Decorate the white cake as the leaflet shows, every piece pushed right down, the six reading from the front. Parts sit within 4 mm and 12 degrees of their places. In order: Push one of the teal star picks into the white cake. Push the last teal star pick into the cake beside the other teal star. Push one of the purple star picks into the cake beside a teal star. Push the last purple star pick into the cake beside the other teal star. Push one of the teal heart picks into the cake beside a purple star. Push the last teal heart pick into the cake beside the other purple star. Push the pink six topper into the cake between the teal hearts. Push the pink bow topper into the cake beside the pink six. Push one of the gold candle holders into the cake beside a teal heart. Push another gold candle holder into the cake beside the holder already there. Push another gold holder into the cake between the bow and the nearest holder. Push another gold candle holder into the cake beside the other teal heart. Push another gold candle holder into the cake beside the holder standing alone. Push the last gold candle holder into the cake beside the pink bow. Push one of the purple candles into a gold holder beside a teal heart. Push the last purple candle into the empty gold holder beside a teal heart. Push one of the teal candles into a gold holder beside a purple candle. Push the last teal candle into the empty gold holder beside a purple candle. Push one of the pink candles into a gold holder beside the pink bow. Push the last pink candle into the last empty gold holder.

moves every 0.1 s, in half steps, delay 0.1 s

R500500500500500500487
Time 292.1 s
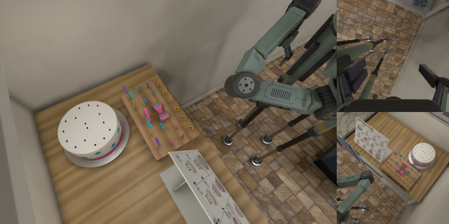C562 R624651407500600500423500564120e569629347

R492498494e500490484
R481494484500500500475e499476457
R465490468500498500500e500466421
R449484453502492499474e505464393
R433480441504486499500e519454365
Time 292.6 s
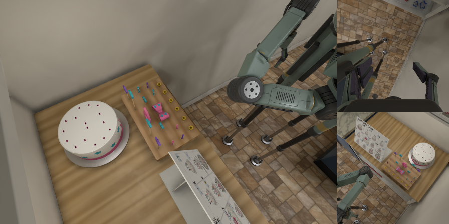C562 R619649402500600500423500563094e569625339

R425476433503480497479e534448346
R419476428503474497500e553446346
R417476427505472497478e569448352
R422476423505470497500e570466372
R428476415506466498481e566490390
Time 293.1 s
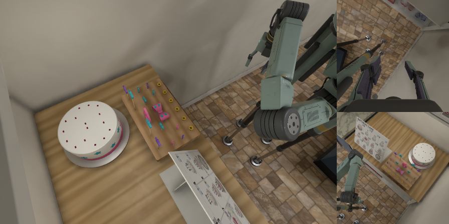C562 R601644386502600504412500548061e579612301

R448476410506466498500e566504402
R466476401506464498478e587494397
R486476400506464498500e600488402
R499476399506462500500
R505478400506462500500e611502417
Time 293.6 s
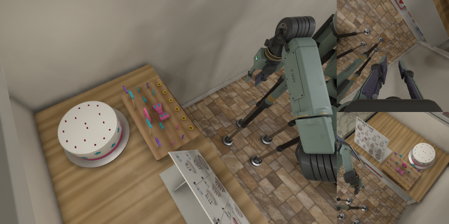C562 R589637362502599511402500518030e601611272

R508480403506462498500e618498428
R508478405506462498500e616502439
R509478407506462500500e624498451
R509480409507464502500e620504461
R514480410507464502500e623500472
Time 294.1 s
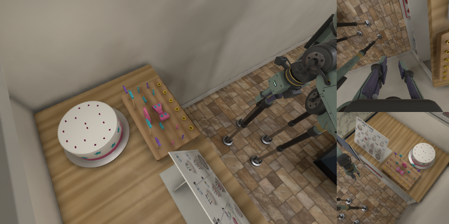C562 R591631334496598519402500480030e631612254

R522480412507462502500e627500481
R536480416506462500500e626502492
R551480425507464502500e635502504
R560478429505464503500e640500515
R567478431505462503500e646498530
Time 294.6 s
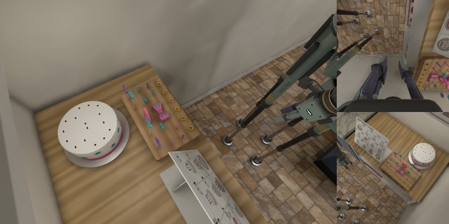C562 R600626312486596523414500448030e666613250

R570478434505462503500e641504540
R574478433505464505500e640506554
R577478432505464505500e636502570
R579476432505464505500e626500581
R581476429503464505500e612500589
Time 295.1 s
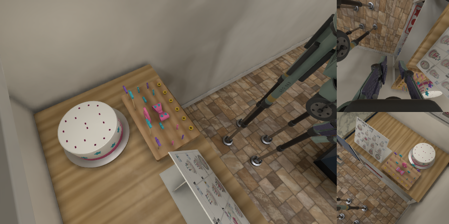C562 R619620294474594521437500422030e704614262

R581476429503468503500e597492595
R582476427503468503500e582492594
R581476429501470504500e567488590
R579478430501474504500e552480588
R572478436501478502500e535478571
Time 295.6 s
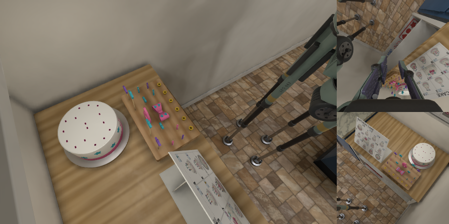C562 R641613275464592515462500408030e729614286

R564482444501484502500e521486548
R548486454498490501500e512482538
R537490466e505482528
R523494477e501490512
R515496486
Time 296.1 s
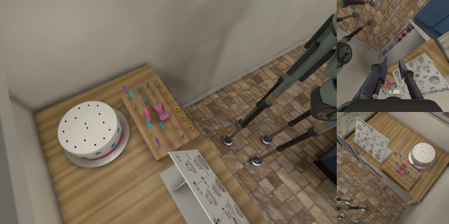C562 R655609263461591511472500404030e735609300

R510498489
R505498495
R503498497
R501498498
R501500498
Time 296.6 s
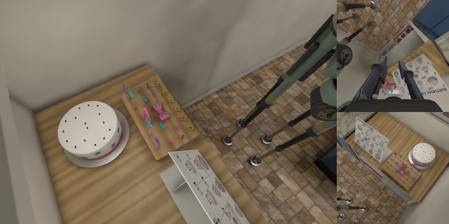C562 R657608261461591511472500404030e734609300

hold
hold
hold
B502498497
B507494491
B514488481
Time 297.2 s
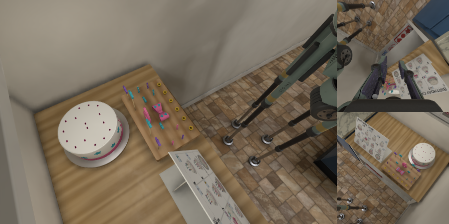C562 R656608261461591511471500404030e734609299

B522482471
B529475462
B535470454
B540465446
B543462441
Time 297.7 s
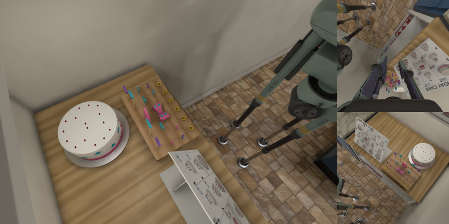C562 R623608264463591516459500409030e709609293

B547457435
B549455432
B550454431
B550454430
B550454430
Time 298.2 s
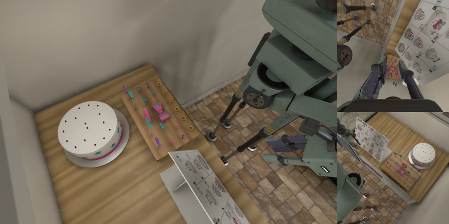C562 R563608282468591525438500421030e655609289

B549456433
B547458436
B542462443
B537467449
B532471455
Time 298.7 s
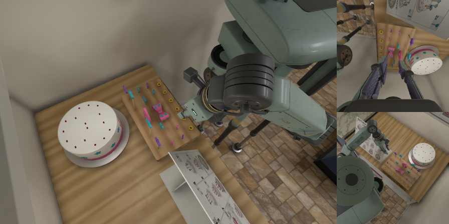C562 R511608312475592531422500438030e601609298

B526477464
B520483473
B513490483
B506496492
hold
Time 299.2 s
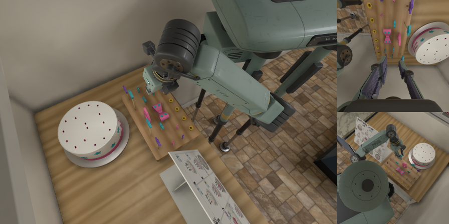C562 R491608330478592534415500447030e575609308

hold
hold
hold
R489512497
R479526489
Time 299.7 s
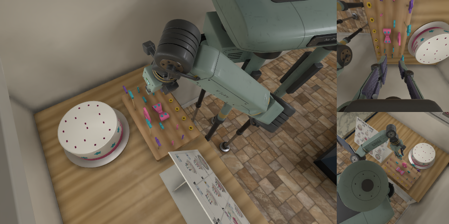C562 R491609330478591534416500447030e575609308

R469542475e489512490
R467552459500502500500e499504498
R474556449e501510498
R484554446500502500500e500522492
R491544459e500524492
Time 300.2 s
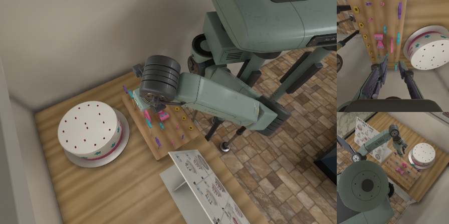C562 R484619322479591535415500447030e573611307

R497536472e508508500
R500526484e512494507
R500516492e513488509
R499510496e508494506
R499506496
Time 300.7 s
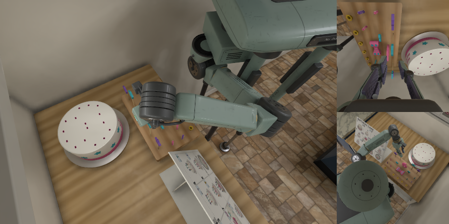C562 R482628315479591535415500448030e575613307

R501504498
hold
hold
hold
R499516498
R501534498
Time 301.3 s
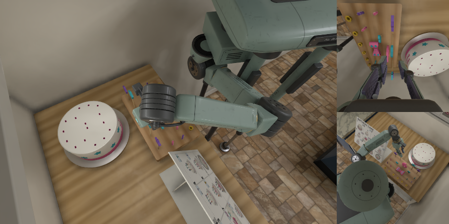C562 R483629315479591535415500448030e575613307

R501558498
R500576500
R500580500e518540497
R500574500e516534500
R500558500
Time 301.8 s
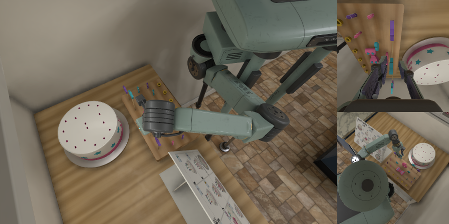C562 R483645314479591535415500448030e578622306

R500546500
R500528500
R502518499
R500510500
R500506500
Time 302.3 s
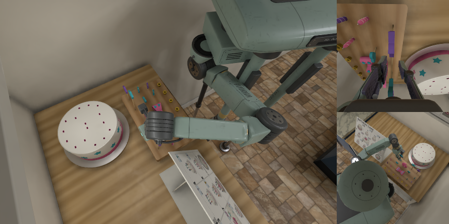C562 R483655314479591535415500448030e580628306

hold
R500500500500500500470
hold
hold
hold
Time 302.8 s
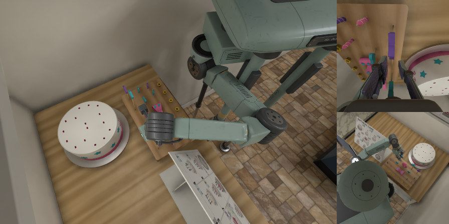C562 R483656314479591535415500448026e581628306

hold
hold
hold
hold
hold
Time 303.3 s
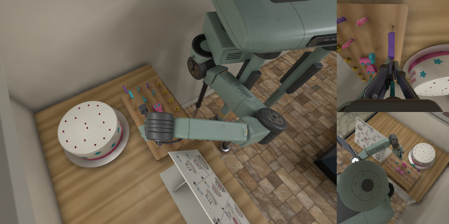C562 R483656314479591535415500448002e580628306

hold
R500486500
R500472500
R500456500
R500446500
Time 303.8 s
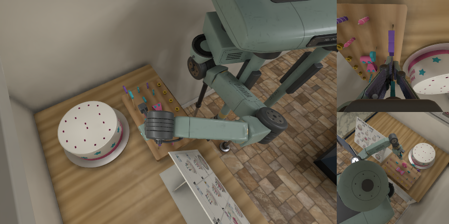C562 R483653314479591535415500448001e580627306

R494436500
R484432500e473454499
R458438498
R432448499
R411454498
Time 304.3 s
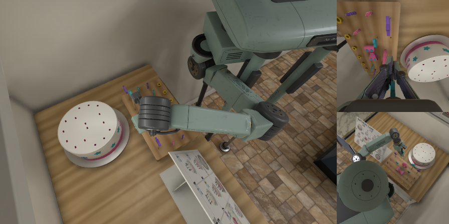C562 R479637314479591535415500448001e573617305

R398456498
R392464497e397462494
R392474497e401468499
R389484496e397478502
R389496496e398488506
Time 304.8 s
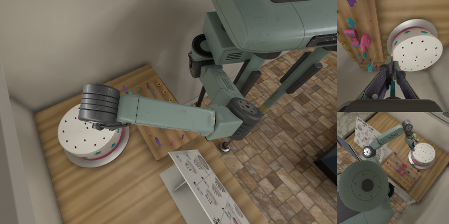C562 R452627314480591536414501448001e547607302

R385502497
R387502496
R389502496499498502500
R393502495
R402504497
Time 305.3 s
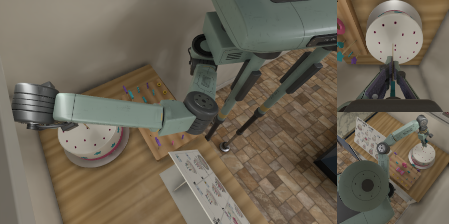C562 R423626313480591536414501448001e517605306

R419506498
R437506498
R453506496
R470504495
R481504499
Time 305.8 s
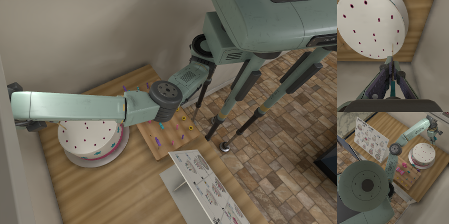C562 R403627312479591536415501448001e496606316

R489502499
R493500498
R495500497
R496500501
hold
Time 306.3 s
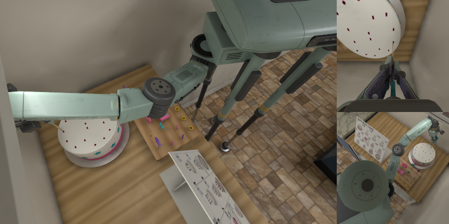C562 R400627312479591535415500448001e492606318

hold
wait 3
R501500498
hold
hold
hold
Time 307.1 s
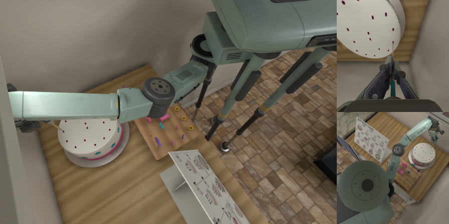C562 R400627312479591535415500448001e492606318

hold
R499506502
R497510503
R498512501
R500512500
R500512500
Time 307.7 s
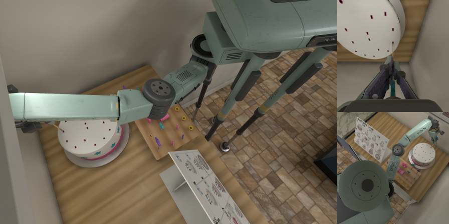C562 R400629312479591535415500448001e492607318

R500510500
R500510500
R500512500
R500512500
R500512500
